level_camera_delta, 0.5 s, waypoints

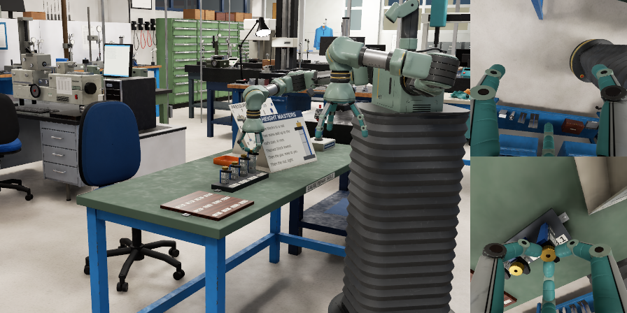R 80 481 2270, 0 100 0, 99 0 -14, 19, tips 0 -19 132, 16 10 132, -13 8 131. L 315 278 1635, 0 100 0, -13 0 99, 142, tips 0 82 147, 71 -41 147, -71 -41 147. Base. Camera 582, 0 22 98, 100 -1 0

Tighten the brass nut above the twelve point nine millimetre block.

R494500500500648501485t500515489i480485481m517490486 L500500500500500500500 B500500500
